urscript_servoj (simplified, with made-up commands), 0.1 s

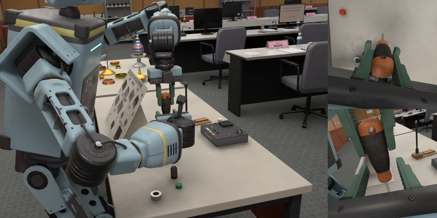R joints 56 48 -63 104 147 -54 -92, 365 -63 217, -24 97 -5, 97 25 0, 50. L joints 123 3 -103 99 -73 75 17, 364 -61 261, 0 -1 -100, 96 26 0, 32. Torso joints 492. Base. Camera 387 -1139 608, -3 94 -33, 100 2 -4
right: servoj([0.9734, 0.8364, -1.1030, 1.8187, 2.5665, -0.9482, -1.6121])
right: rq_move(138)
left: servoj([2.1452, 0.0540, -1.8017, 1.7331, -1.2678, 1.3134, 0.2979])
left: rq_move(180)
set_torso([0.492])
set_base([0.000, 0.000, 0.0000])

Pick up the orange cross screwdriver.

right: servoj([0.9298, 0.8487, -1.0362, 1.7981, 2.5516, -1.0064, -1.6015])
left: servoj([2.1424, 0.0532, -1.8030, 1.7314, -1.2680, 1.3126, 0.2968])
left: rq_move(253)
set_base([0.000, 0.000, 0.0002])
